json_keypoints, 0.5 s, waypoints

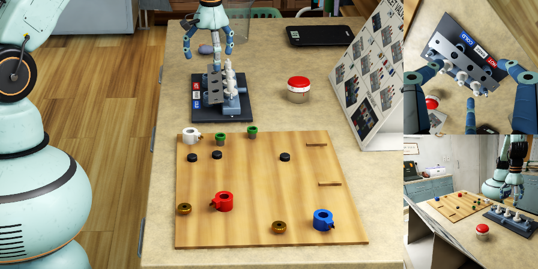R 355 -448 991, 1 0 -100, 98 20 1, 109, tips 0 -63 147, 54 31 147, -54 31 146. Base. Camera -1285 -414 1697, 87 0 -50, -1 -100 -2
{"arm": {"points": [354.1, -448.4, 1111.3, 291.7, -461.6, 990.8, 418.3, -435.1, 991.8], "thumb": [0.0, -62.9, 146.9], "index": [54.4, 31.0, 146.6], "middle": [-54.2, 31.3, 146.5]}, "base": [0.0, 0.0, 0.000]}

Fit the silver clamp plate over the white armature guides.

{"arm": {"points": [348.6, -451.7, 1110.6, 308.6, -502.2, 990.3, 389.8, -400.9, 990.8], "thumb": [0.0, -62.5, 146.8], "index": [54.7, 31.2, 146.5], "middle": [-54.1, 31.1, 147.0]}}
